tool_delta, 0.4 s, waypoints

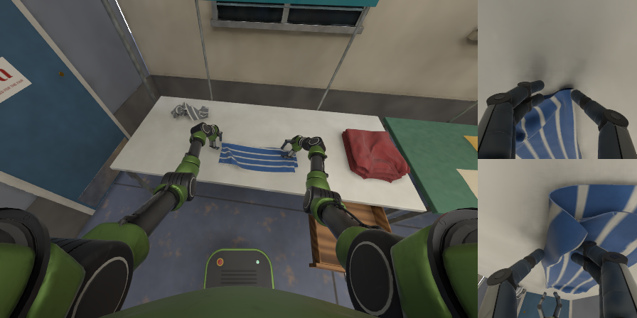R 285 806 620, -48 87 16, 3 20 -98, 39, tips 0 -29 146, 12 27 146, -12 28 147. L -133 791 676, 16 98 15, 41 -20 89, 40, tips 0 29 146, 12 -28 147, -12 -28 147. Base. Head 0 55. Camera 1613, 0 82 57, 100 0 0

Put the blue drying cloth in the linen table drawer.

R507485503501500500503t500500500i500503502m500500500 L501495460500500500501t500500500i500500500m500500500 E500499
